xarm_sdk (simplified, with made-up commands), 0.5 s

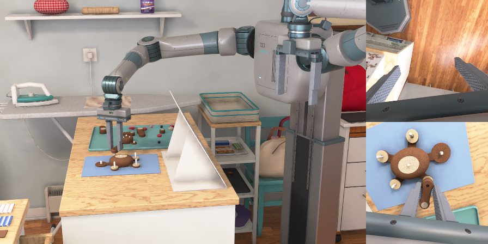R 672 -301 55, 0 0 -100, 66 -75 0, 28. L 407 456 398, 0 0 -100, 0 100 0, 128. Base. Camera 1360 1517 736, -46 -84 -29, -87 48 -1
right.set_servo_cartesian([671.9, -301.0, 54.7, 180.0, -0.1, 41.3])
right.set_gripper_position(187)
left.set_servo_cartesian([406.8, 455.9, 398.0, -179.9, -0.1, -180.0])
left.set_gripper_position(850)
base.move(0.0, 0.0, 0.0)

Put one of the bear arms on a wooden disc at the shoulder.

right.set_servo_cartesian([672.2, -301.0, 36.5, 179.9, -0.1, 41.3])
right.set_gripper_position(183)
left.set_servo_cartesian([406.6, 455.9, 398.0, -180.0, -0.1, -180.0])
base.move(0.0, 0.1, 0.0)
